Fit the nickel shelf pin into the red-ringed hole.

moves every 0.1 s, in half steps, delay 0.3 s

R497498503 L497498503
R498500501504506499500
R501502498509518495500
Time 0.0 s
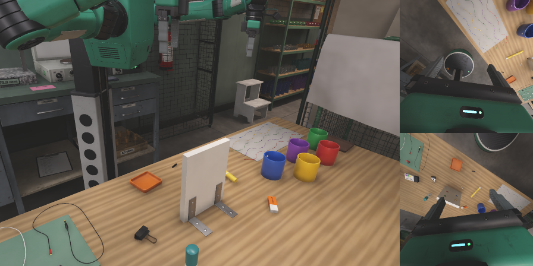C525 R480529435500600500513500599110e404514399 L552543534500600500488500401110e526500623

R504506493517532493500
R507512488524544491500
R508516485531554491500
R509520487531556491500
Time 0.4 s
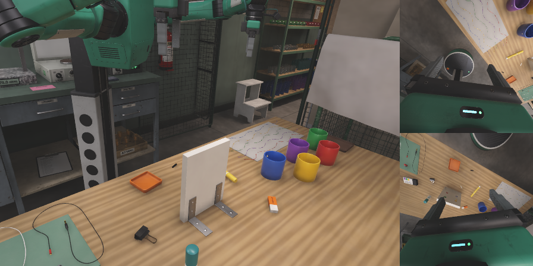C525 R480530433503600506524493597110e399512399 L552543534500600500488500401110e526500623

R509524489529556493500 L499498502
R509526489530556495500
R509530489530556495500
R507532488529554498500
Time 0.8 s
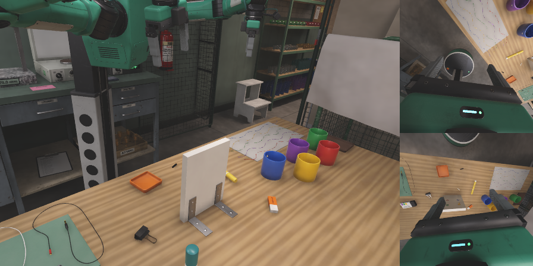C525 R482534430513597522554474580110e388506402 L552543534500600500488500401110e526500623

R507536490529556500500
R507538490529556500500
R508542491529556500500
R507546490529556500500e476492511
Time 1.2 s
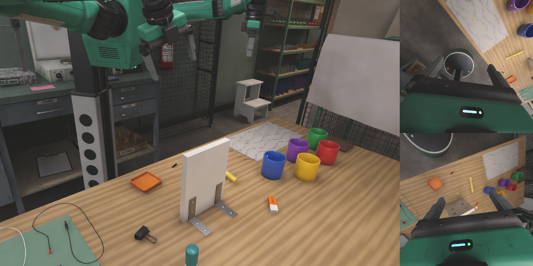C525 R485542427528589536582458540110e376498406 L552543534500600500488500401110e526500623

R505550490530556502500
R506552492530554502500
R506558492531554499500
R505560490531556499500
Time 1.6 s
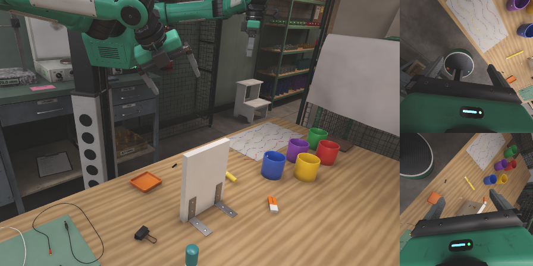C525 R487552425543581540589455495110e370496409 L552543534500600500488500401110e526500623

R505564490532556501500
R504568493529556500500
R504572493529554500500
R504576491530554497500
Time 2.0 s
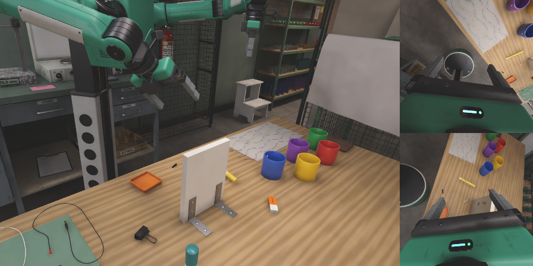C525 R489565422559572537578462451110e369494410 L552543534500600500488500401110e526500623

R504582491530556495500
R504586493530554495500
R503580495527548494500
R501566496521538494500
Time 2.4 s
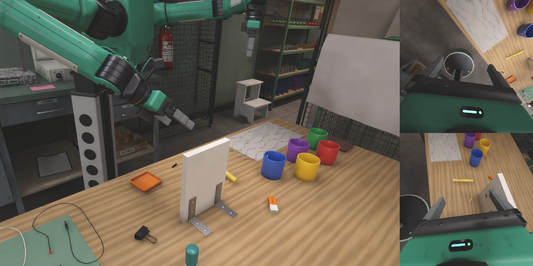C525 R490581420573563526551476417110e371497409 L552543534500600500488500401110e526500623

R498556494517532495500
R497554497515530496500
R498554499513528496500
R498546501512522497500
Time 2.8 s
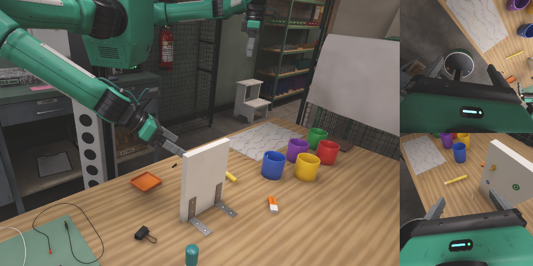C525 R491597418581557514523491403110e370512407 L552543534500600500488500401110e526500623

R498532501510514497500
R498516501506508498500
hold
hold
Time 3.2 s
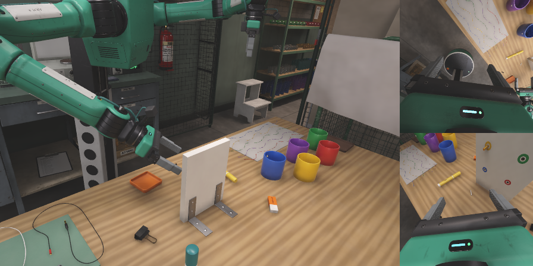C525 R491606418584554506508499400110e368523408 L552543534500600500488500401110e526500623

hold
hold
hold
R497496503
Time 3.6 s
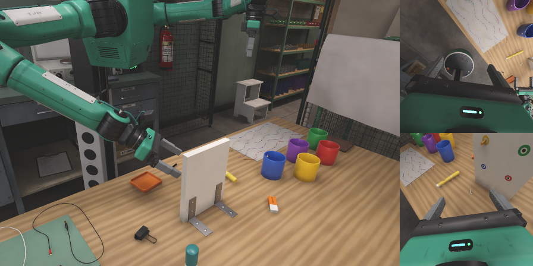C525 R491607418585553505506500400110e367526409 L552543534500600500488500401110e526500623

R495496504
hold
hold
R499496502
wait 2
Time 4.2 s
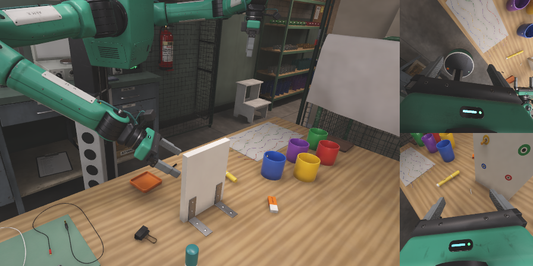C525 R491607418585553505506500400110e367526409 L552543534500600500488500401110e526500623

hold
Re507496496
hold
Re513494494
Re511494495
Re515492494
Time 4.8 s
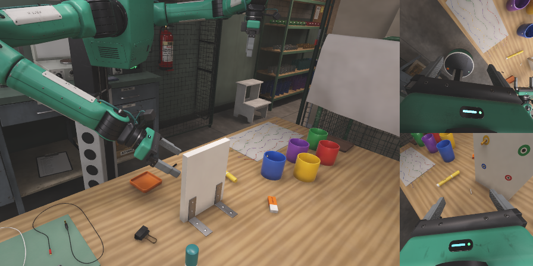C525 R491607418585553505506500400110e367525409 L552543534500600500488500401110e526500623

Re513492494
Re512486492
Re517490493
R499498504499500498500e514486492
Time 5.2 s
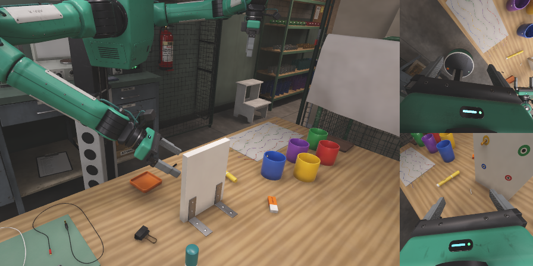C525 R491607418584553505506500400110e369523408 L552543534500600500488500401110e526500623

Re518484491
hold
Re520482490
Re528476488
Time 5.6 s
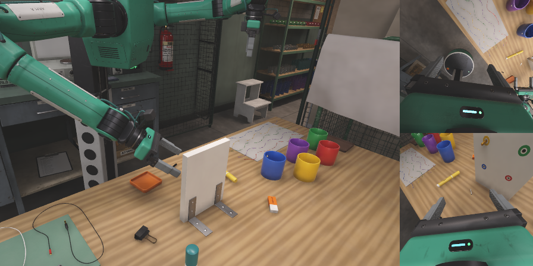C525 R491607418585553505506500400110e371520407 L552543534500600500488500401110e526500623

Re528474488 Le500498494
Re527480492
Re525482493
Re527480492
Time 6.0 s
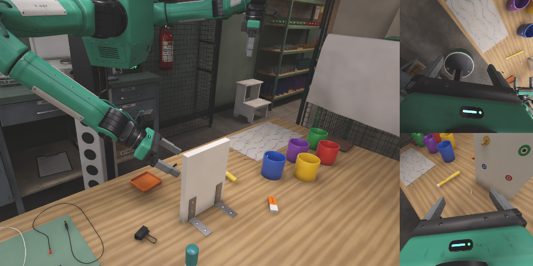C525 R491607418585553505506500400110e375516405 L552543534500600500488500401110e526500623

Re525482493
Re523484493
Re521484494
Re519486494
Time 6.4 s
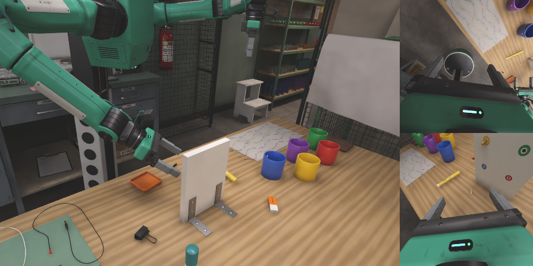C525 R491607418585553505506500400110e378513404 L552543534500600500488500401110e526500623

Re519484494
Re526486495
hold
Re522490496
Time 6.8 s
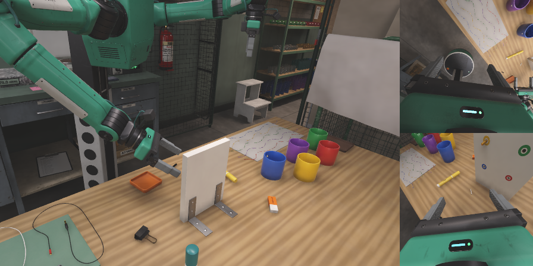C525 R491607418585553505506500400110e383508403 L552543534500600500488500401110e526500623

R498498501500500500460
R508510498500500500460e531504493
R525520493500498500460
R539540491500496500460
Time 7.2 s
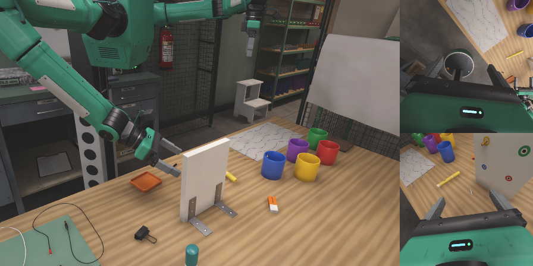C525 R491607418585553505506500400107e387506402 L552543534500600500488500401110e526500623

R550550487500496500460
R548554492500496500478
R539548497500496500500
R525536501
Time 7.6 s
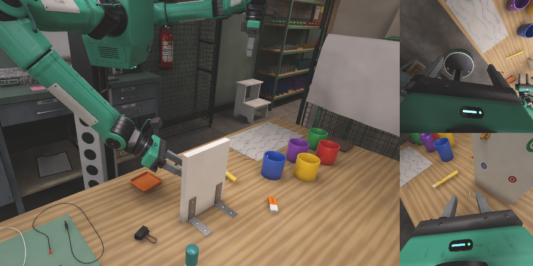C525 R499615416585553507508500400026e395513400 L552543534500600500488500401110e526500623

R515524502498498499500
R505512503
R501504504
R498498501500500500500
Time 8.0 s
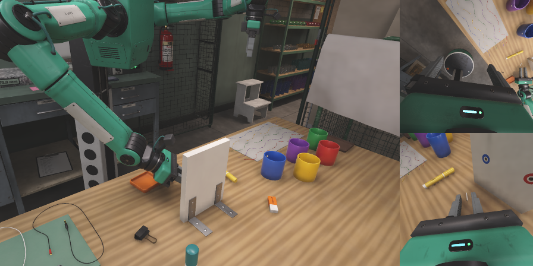C525 R505623415585553509510500401024e401520399 L552543534500600500488500401110e526500623

R499498502
hold
hold
hold
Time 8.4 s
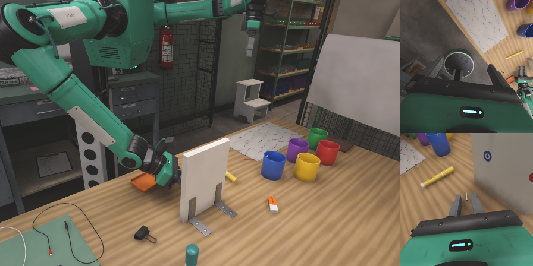C525 R505624415585552509511500401024e402522399 L552543534500600500488500401110e526500623

R501498502
R501502502501504502500
R502506501501506502500
R503508503
R503508503
R501506504
